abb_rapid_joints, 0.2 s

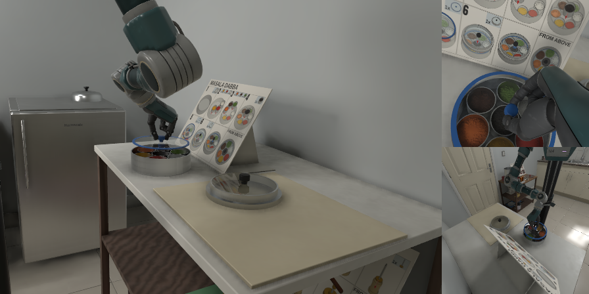R joints 23 25 -77 104 -12 -80 114, 415 30 102, 14 28 -95, 88 -47 -1, 9, tips 16 29 124, 16 61 126, 7 45 63, -10 43 56, -22 42 51. Torso joints 914. Base. Camera -232 -837 340, 70 67 -24, 70 -71 6
MoveAbsJ [23.2,24.7,-76.7,103.8,-12.2,-79.5,113.5], vmax, fine, tool0;
g_MoveTo 8.7;
Set_thumb [16.0,29.3,124.2];
Set_index [16.0,61.2,125.7];
Set_middle [6.6,44.7,62.6];
Set_ring [-10.5,43.1,55.6];
Set_little [-22.1,41.9,50.8];
Set_torso [914.4];
Set_base [0.0,0.0,0.0];

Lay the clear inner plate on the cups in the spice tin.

MoveAbsJ [22.7,24.0,-76.8,100.4,-12.7,-77.2,114.0], vmax, fine, tool0;
g_MoveTo 0.0;
Set_thumb [17.2,40.2,121.2];
Set_index [17.5,50.1,122.1];
Set_middle [6.6,44.8,62.5];
Set_ring [-10.2,42.6,55.7];
Set_little [-21.5,41.2,51.0];
Set_base [-0.2,0.0,0.0];
